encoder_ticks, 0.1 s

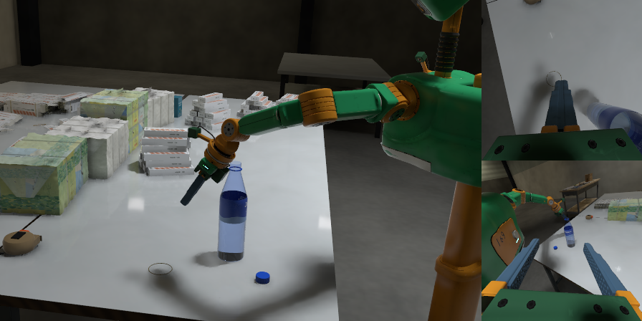R joints 10 43 28 125 -52 91 -19, 270 -109 412, 8 97 -21, 95 -14 -28, 80. L joints 34 95 -60 79 -94 35 23, 357 537 187, 45 27 -85, 51 -86 0, 0. Torso joints 858. Camera -647 1193 681, 74 -60 -31, -62 -78 6
2162,2535,2362,3470,1456,3080,1832,80,2439,3127,1365,2951,977,2450,2312,0,858

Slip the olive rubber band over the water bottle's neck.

2162,2535,2362,3470,1456,3080,1831,80,2411,3044,1341,2816,975,2391,2308,0,858
